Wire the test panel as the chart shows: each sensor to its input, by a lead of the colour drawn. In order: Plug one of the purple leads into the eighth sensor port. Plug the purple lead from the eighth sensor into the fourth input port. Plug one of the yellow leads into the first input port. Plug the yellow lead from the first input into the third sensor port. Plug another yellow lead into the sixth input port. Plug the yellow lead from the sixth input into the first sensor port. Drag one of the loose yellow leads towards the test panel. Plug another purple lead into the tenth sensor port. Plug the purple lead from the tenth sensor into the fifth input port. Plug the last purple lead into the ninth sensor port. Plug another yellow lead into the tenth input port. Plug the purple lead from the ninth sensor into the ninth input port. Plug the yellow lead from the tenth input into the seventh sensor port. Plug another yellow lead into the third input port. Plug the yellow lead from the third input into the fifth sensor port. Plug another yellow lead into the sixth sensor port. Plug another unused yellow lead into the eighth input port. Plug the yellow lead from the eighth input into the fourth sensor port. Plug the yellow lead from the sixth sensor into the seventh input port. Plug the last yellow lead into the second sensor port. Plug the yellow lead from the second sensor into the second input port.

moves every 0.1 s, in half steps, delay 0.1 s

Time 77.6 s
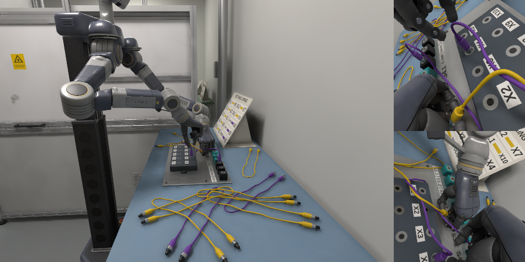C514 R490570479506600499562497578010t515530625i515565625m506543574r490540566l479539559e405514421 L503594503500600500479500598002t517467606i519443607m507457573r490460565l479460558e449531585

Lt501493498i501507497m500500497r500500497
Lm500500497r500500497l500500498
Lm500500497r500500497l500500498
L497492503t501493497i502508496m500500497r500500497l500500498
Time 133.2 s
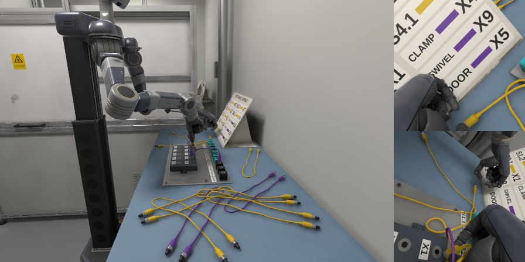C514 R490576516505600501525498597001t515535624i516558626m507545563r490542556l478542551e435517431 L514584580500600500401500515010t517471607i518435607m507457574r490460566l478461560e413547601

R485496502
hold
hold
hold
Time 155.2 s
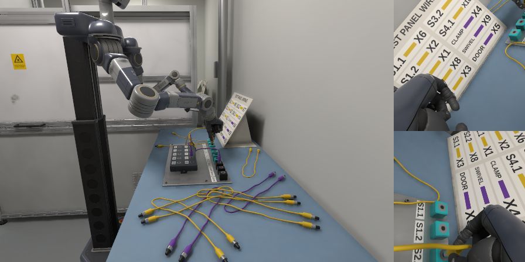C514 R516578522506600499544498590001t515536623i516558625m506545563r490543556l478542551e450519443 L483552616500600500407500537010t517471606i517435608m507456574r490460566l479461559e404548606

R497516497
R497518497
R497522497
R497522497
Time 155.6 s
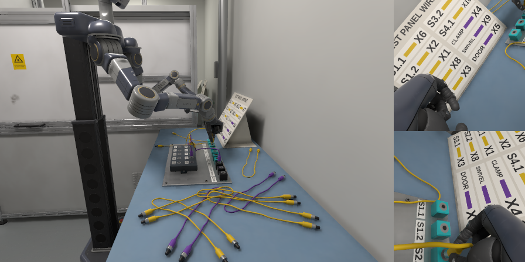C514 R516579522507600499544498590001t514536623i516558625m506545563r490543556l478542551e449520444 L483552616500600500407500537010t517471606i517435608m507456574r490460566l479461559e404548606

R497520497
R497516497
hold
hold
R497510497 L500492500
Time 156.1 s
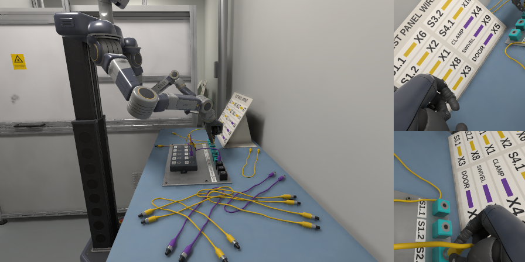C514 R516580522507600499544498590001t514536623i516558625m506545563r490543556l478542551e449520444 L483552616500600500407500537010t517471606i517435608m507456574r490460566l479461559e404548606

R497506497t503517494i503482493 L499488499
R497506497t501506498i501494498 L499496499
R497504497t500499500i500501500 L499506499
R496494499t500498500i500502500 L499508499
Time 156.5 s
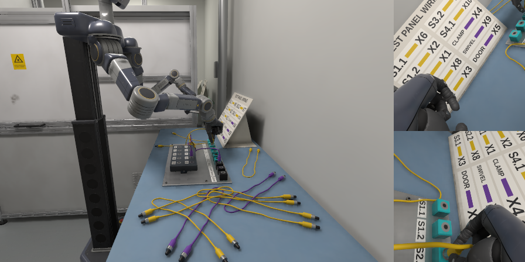C514 R516580522506600499544498590002t514535623i516558625m506545563r490543556l478542551e449520444 L483551616500600500407500537010t517471606i517435608m507456574r490460566l479461559e404548607

R496480499t500497500i500503500
R499458499e509478490 L497498500
R497438497e513470485
R491418495t500499500i499501500m500500502r500498502l500499501e511466478
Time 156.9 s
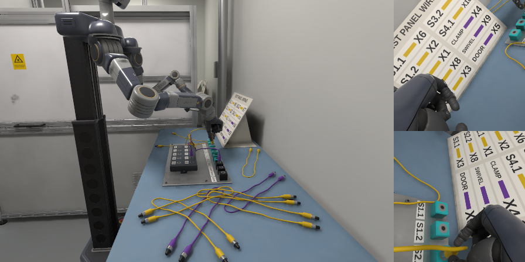C514 R515577522506600499544499590006t514532623i516562625m506545563r490543556l478542551e450518443 L483552615500600500407500537010t517471606i517435608m507456574r490460566l479461559e404548606

R485402487501502501500t500498501i499502500m500498506r500498506l501498505e505462473
R468396469502506504500t501498501m500499504r500500505l500499504e489462461
R452402452500508506500m500499507r500500503l501498504e473464452
R441422443502508507500r500500502l501498503e457474449
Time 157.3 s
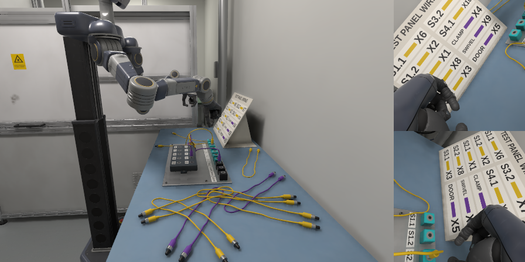C514 R512555519505600499546498589009t514530624i515564625m507543567r490541561l478540555e449510436 L483552616500600500407500537010t517471606i517435608m507456574r490460566l479461559e404548606

R438444440502508507500m500500505l501499504e445484451
R444464445500508506500r500500502e444492461
R453480456502506504500m500501502r500500502e447500472
R466490470e462500482
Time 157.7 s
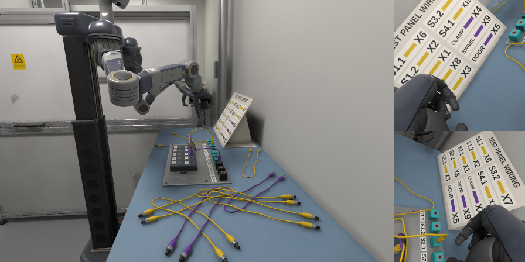C514 R500542506502600500552499586009t515530624i515564625m507543573r490541563l479539559e438506425 L483552615500600500407500537010t517471606i517435608m507456574r490460566l479461559e404548606

R479496481r500500502
R488498492
R496500499
Rr500499501
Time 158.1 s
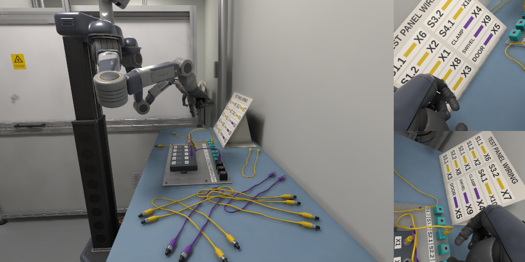C514 R495541501501600501553499585010t515530624i515564625m507544574r490541565l479539559e431506422 L483552615500600500407500537010t517471606i517435608m507456574r490460566l479461559e404548606

hold
L497500500
hold
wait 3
B498498502
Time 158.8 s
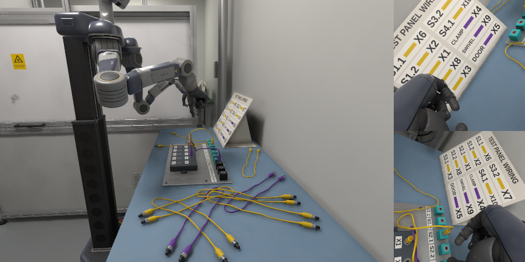C514 R495541501500600501553499585010t515530624i515564625m507544574r491540566l479539559e431506422 L483552615500600500407500537010t517471606i517435608m507456574r490460566l479461559e404548606

B493490509
B485479519
L493494493500500500500 B478469529
B472461536
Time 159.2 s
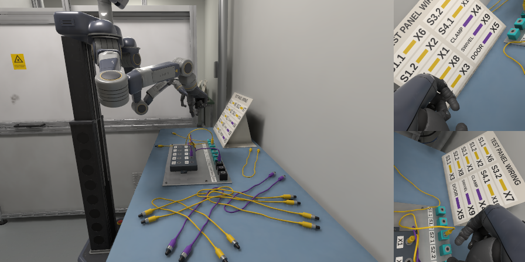C514 R493541502500600500550500587010t515530624i515564625m507544574r491540566l479539559e432506419 L479553615500600500406500534010t517471606i517435608m507456574r490460566l479461559e399548602

B468454542
B465450545
L503502500 B465450546
B467452545
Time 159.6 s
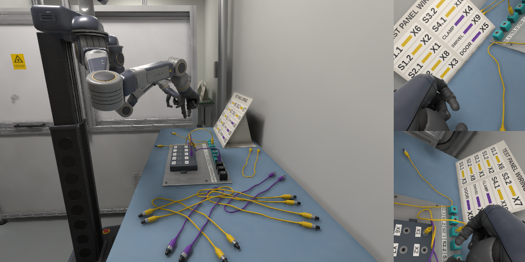C514 R485541494500600501541499591010t515530624i515564625m507544574r491540566l479539559e434506405 L458552606500600500403500524010t517471606i517435608m507456574r490460566l479461559e379548583

B469456541
B473462535
B479470528
B486480519
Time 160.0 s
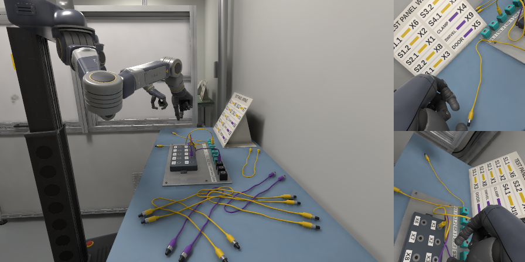C514 R478541486500600501528499596010t515530624i515564625m507544574r491540566l479539559e438506392 L436552593500600500401500511010t517471606i517435608m507456574r490460566l479461559e361548562

B493491508
hold
hold
hold
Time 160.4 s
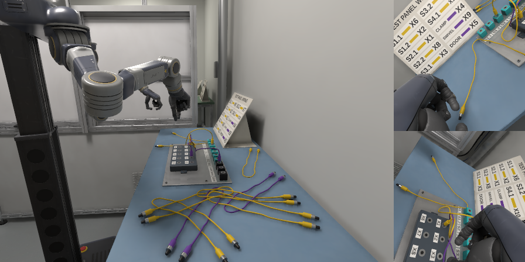C514 R475541482500600501524499597010t515530624i515564625m507544574r491540566l479539559e440506389 L429552587500600500400500506010t517471606i517435608m507456574r490460566l479461559e356548556

hold
hold
hold
hold
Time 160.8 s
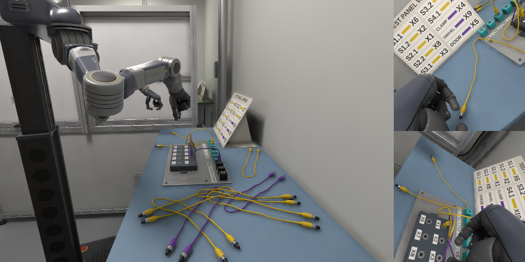C514 R475541484500600501524499597010t515530624i515564625m507544574r491540566l479539559e439506389 L429552589500600500400500506010t517471606i517435608m507456574r490460566l479461559e356548556

hold
hold
L498486493500498500500
L502472480500494500500
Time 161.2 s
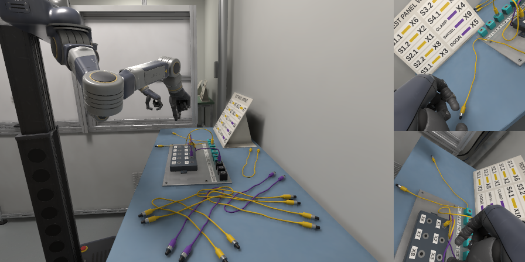C514 R475541484500600501524499597010t515530624i515564625m507544574r491540566l479539559e439506389 L429552589500600500400500506010t517471606i517435608m507456574r490460566l479461559e356548556

L507470458500478500500
L513476437500460500500
L517486424500448500500
L518496422500442500500
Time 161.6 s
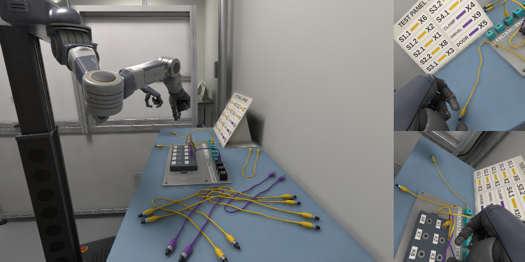C514 R475541484500600501524499597010t515530624i515564625m507544574r491540566l479539559e439506389 L431547580500600500401500489010t517471606i517435608m507456574r490460566l479461559e357548553

L518510422500438500500
L516520421500438500500
L517530424501440499500
L515542428501442499500
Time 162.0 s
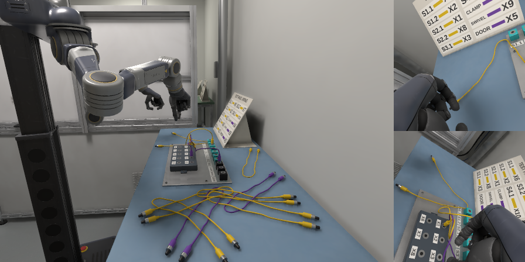C514 R475541483500600501524499597010t515530624i515564625m507544574r491540566l479539559e439506389 L435549562499600500415499447010t517471606i517435608m507456574r490460566l479461559e356549544

L514560430500446500500
L516574434499452499500
L512586447499464499500
L508590461500478500500
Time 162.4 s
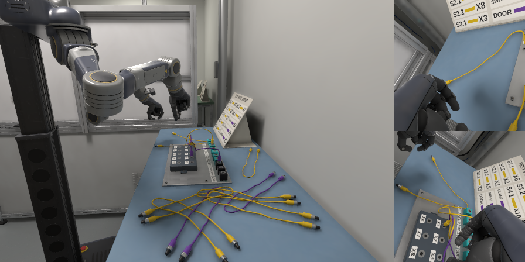C514 R475541483500600501524499597010t515530624i515564625m507544574r491540566l479539559e439506389 L439561546500600500443500418010t517471606i517435608m507456574r490460566l479461559e359549546

L503580476500490500500
L499566489
L498548496
L497532500
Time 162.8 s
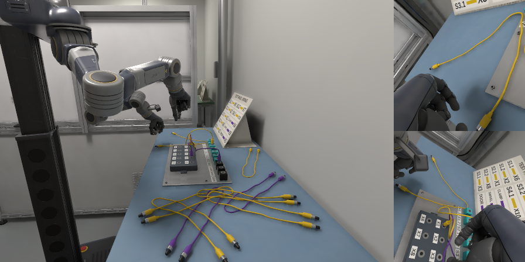C514 R475541483500600501524499597010t515530624i515564625m507544574r491540566l479539559e439506389 L441579540499600501452500412010t517471606i517435608m507456574r490460566l479461559e357549544

L497516500499500499500
hold
hold
hold
hold
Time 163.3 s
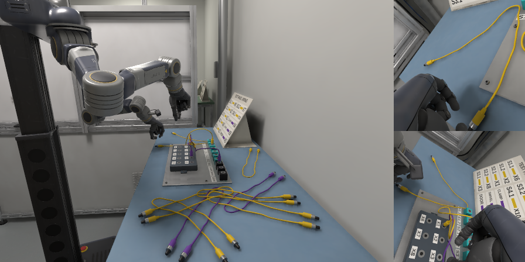C514 R475541483500600501524499597010t515530624i515564625m507544574r491540566l479539559e439506389 L441584540500600500452500412010t517471606i517435608m507456574r490460566l479461559e355550542

L497498503
hold
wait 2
L499500501498484490500
L497500503495468482500
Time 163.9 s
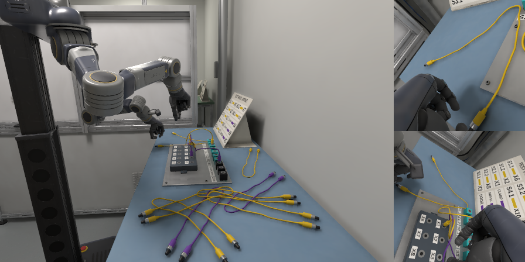C514 R475541483500600501524499597010t515530624i515564625m507544574r491540566l479539559e439506389 L441583540500600500452500412010t517471606i517435608m507456574r490460566l479461559e355550542

L496500502493462481500
L497502500493464481500
L499510501495472482500
L496524502495480488500
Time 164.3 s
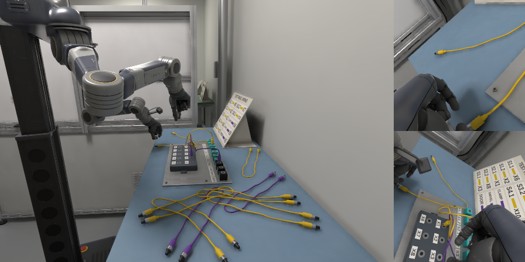C514 R475541483500600501524499597010t515530624i515564625m507544574r491540566l479539559e439506389 L441584540515599497476501403010t517471606i517435608m507456574r490460566l479461559e355550542

L497536500497488495500
L499542501
L499540501
L497534500
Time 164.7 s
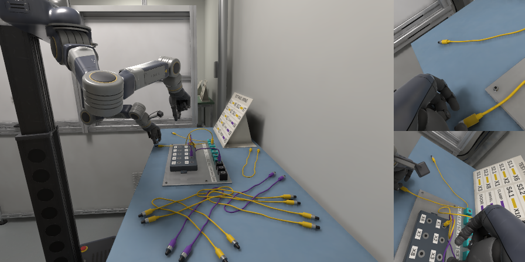C514 R475541483500600501524499597010t515530624i515564625m507544574r491540566l479539559e439506389 L441591540520598497486500401010t517471606i517435608m507456574r490460566l479461559e353550541

L497524500
L497516500
L497508500
hold
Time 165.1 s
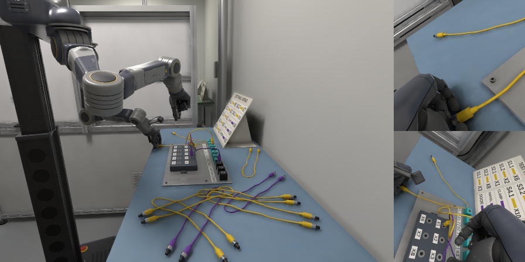C514 R475541483500600501524499597010t515530624i515564625m507544574r491540566l479539559e439506389 L441597540520598497486500401010t517471606i517435608m507456574r490460566l479461559e352549540

L499504501
L499506501t500497500i500504500
Lt500496500i500505500
Lt500496501
Li500504501
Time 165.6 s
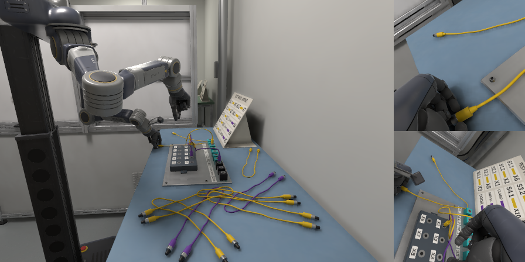C514 R475541483500600501524499597010t515530624i515564625m507544574r491540566l479539559e439506389 L442597540521598497486500401007t517469606i518438607m507456574r490460566l479461559e353549540

L496506502t500498501i500504501
Lt500502500i500501500
Lt500498498i500502498m500500499r500500499l500500499
Lt501495497i501505497m500500497r500500497l500500497
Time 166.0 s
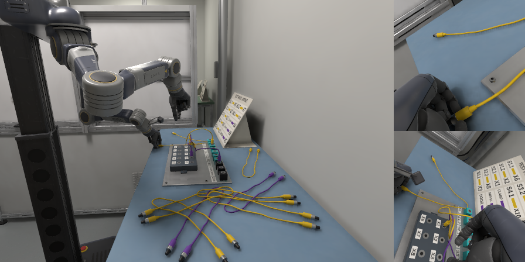C514 R475541483500600501524499597010t515530624i515564625m507544574r491540566l479539559e439506389 L442597540521598497486500401004t518467606i518441608m507456574r490460566l479461559e352549540

Lt501494498l501500497
Lt500494498i501507498m500500497r500500497
Lm500500497r500500497l501499498
L496504499500500500500t500494498m500500497l500500498
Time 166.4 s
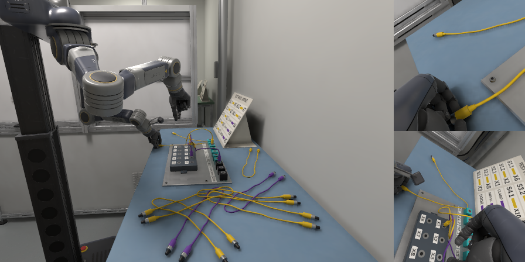C514 R475541483500600501524499597010t515530624i515564625m507544574r491540566l479539559e439506389 L442598541521598497486500401002t518466605i518442606m507456571r490460563l479461556e352549540

Lm500500497r500500497l500500498
L496498499m500500497l500500498
L496490499m500500497r500499497l500499498
L497478500t500495498i501506497m500500497l500499498
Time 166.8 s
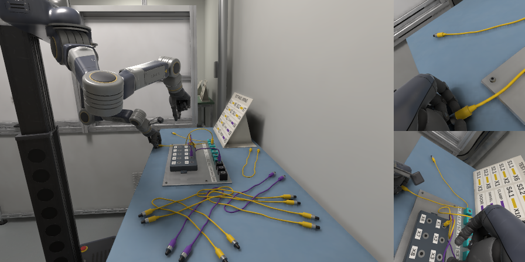C514 R475541483500600501524499597010t515530624i515564625m507544574r491540566l479539559e439506389 L441597540521598497486500401002t518466605i518442607m507456567r491460559l479461554e352549540

L499468501t501498499i501504498
L499464501t500499500i500503499m500499499r499499499l500499499
L497466500r499498500l500499500
L497478500t500498499m500500501
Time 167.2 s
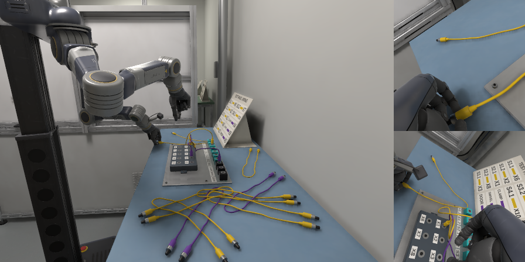C514 R475541483500600501524499597010t515530624i515564625m507544574r491540566l479539559e439506389 L441591540521598497486500401003t518466606i518442608m507456564r490459557l479459552e353550541

hold
hold
hold
hold
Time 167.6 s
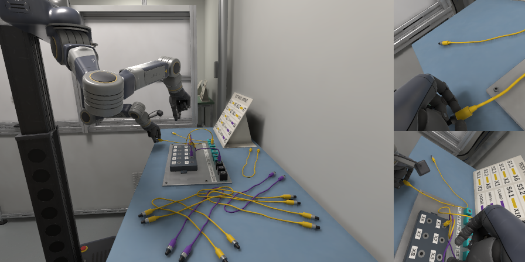C514 R475541483500600501524499597010t515530624i515564625m507544574r491540566l479539559e439506389 L441589540521598497486500401003t518466606i518442608m507456565r490458558l478459552e353550541

hold
hold
hold
hold
R496492504t500498500i500502500 L499484501t500497498i501504497l500500501
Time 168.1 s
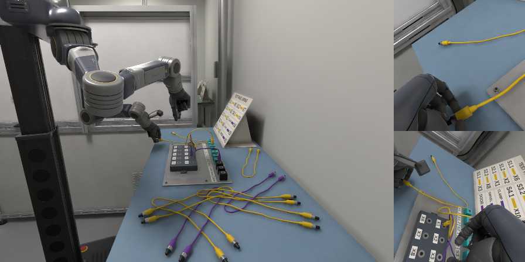C514 R475541483500600501524499597010t515530624i515564625m507544574r491540566l479539559e439506389 L441589540521598497486500401003t518466606i518442608m507456565r490457558l478459552e353550541

R495484509500498497500 L500464500501502499500t500495498i501506497l501500500
R493480520500492494500 L501438499501506496500m500500499r500500499l500500499
R489480530499486489500 L507418495502514491500t500494497i501507497
R487482539502478480500 L512420492506532478500r500499498
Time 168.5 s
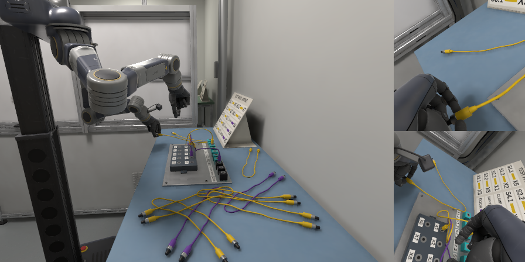C514 R475538486503600501520499598012t515528624i515566625m507544574r491540566l479539559e442505390 L442578540523597497483501401002t517466606i518442608m507456564r490458557l478459552e354550542

R486486546503470476500 L516430490508548467500t501492496i501508496m500499499e407488418
R483488546504468474500 L515444492505554461500t502491496i502509495e386474402
R484492545507468474500 L515458492502556459500t501490496i502510495e397464420
R487496542507470477500 L515474495500552460500t501489495i502511494e421466454
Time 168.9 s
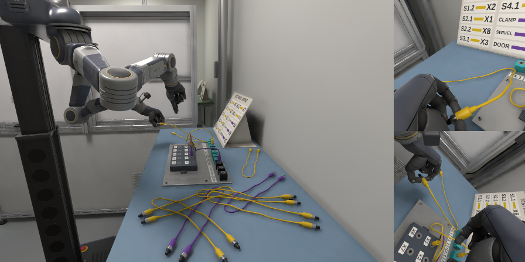C514 R473535496521598506497495600013t515528624i515566625m507544574r491540566l479539559e447504394 L447564537543590488451512414002t518466606i519443607m507455563r490457556l478459551e339547529

R490498539507472480500 L515484498495546463500t501487494i502512493e447478488
R491500535509474481500 L514490499494542468500t502487493i503513493
R490502529508478485500 L513490501493536472500
R492502525506482487500 L510492501490530478500
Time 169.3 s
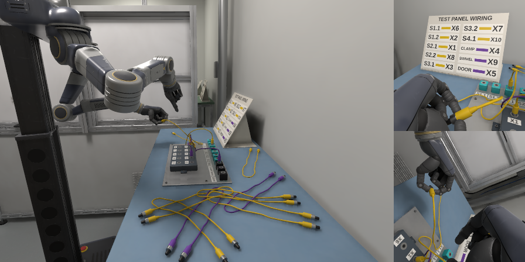C514 R471535505533593517475491597013t515528624i515566625m507544574r491540566l479539559e449506398 L451560536556577468429525434002t517465606i518443608m507455563r490457556l478459551e327542525

R491500522508484488500 L508494499489528479500t501490495i502510494
R491500522508484488500 L510496498490528481500t501494498i501506497m500500499l500499499
R494502522506484490500 L514496499489528482500t501495498
R494504522506486490500e502506507 L514498499488528484500
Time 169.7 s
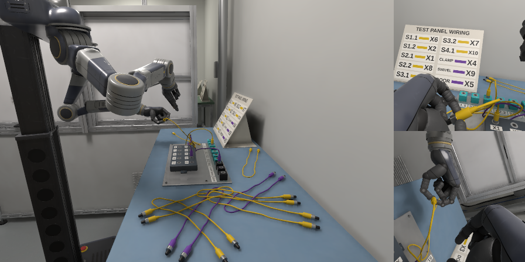C514 R470535510538589526462489592013t515528624i515566625m507544574r491540566l479539559e449508400 L454559535557565450420532449002t517466606i518442608m507455562r490457556l478458551e326543536

R494506522508486491500e500506506 L514498499486528485500l501500500
R493506523509484490500 L515496498485528484500
R493508529511480488500 L524498494478538480500
R491514535512478487500 L534500492472550478500
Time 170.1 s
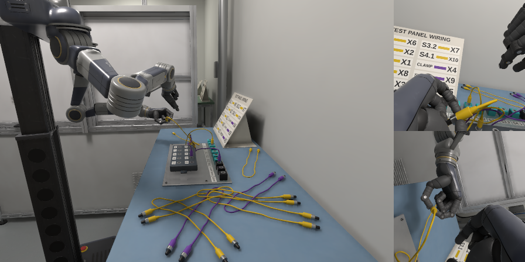C514 R470536516541583536451487586013t515528624i515566625m507544574r491540566l479539559e449510402 L458559534551552431414536464003t518466606i518442608m507455562r490457556l478458550e333545542

R492520536511480488500 L539498492469550478500t501492497i502507496m500500501
R496522534509484492500 L539500489472544483500t501491496i502509495
R496522526507490495500 L537502485478536489500t501490495i502510494
R494522519 L534502482484526494500t501488494i501511493
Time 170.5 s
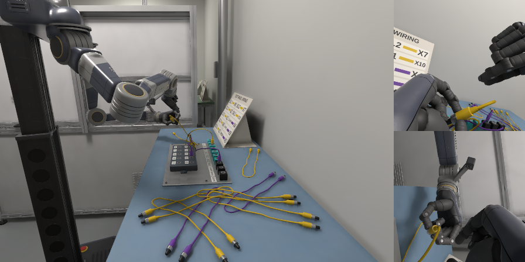C514 R469540524541577548438485577013t515528624i515566625m507544574r491540566l479539559e449515406 L466558531529528408411544486002t518466606i519443608m507455563r490457556l478458550e362549534

R495516512 L526500486491514498500t502487493i502512492
R495510506 L518498489t502488494i503511494
R496506502 L508498494t502490495i502510495
Lt501495498i499506497m500500499
